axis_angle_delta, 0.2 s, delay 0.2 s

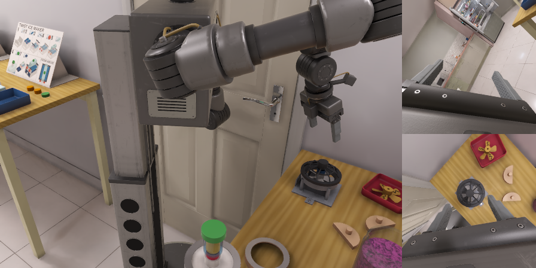R 456 -53 225, 33 18 -93, 49 -87 0, 80. L -279 237 212, -87 -50 -2, -15 30 -94, 110. Base. Camera 168 -881 679, -6 86 -51, 100 8 1

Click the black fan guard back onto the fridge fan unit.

done
